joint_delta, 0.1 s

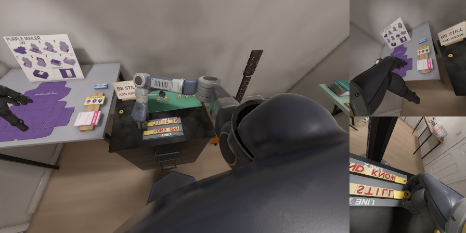R joints 23 68 -85 62 105 -88 -98, 459 -62 866, 0 0 -100, -71 70 0, 31, tips 15 24 124, 24 71 125, 7 70 125, -10 40 66, -21 40 59. L joints 55 84 -54 102 66 -97 35, 511 264 1141, 0 0 -100, -100 0 0, 96, tips 15 12 123, 21 -106 124, 4 -106 125, -13 -107 122, -28 -104 102. Torso joints 596. Base. Head -31 57. Camera 95 -35 1443, 47 -28 -84, -51 -86 0

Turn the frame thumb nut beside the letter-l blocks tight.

R386535483387496373258501t500500500i500500500m500501500r500500499l500499501 L501499500501500500500500 B500500500
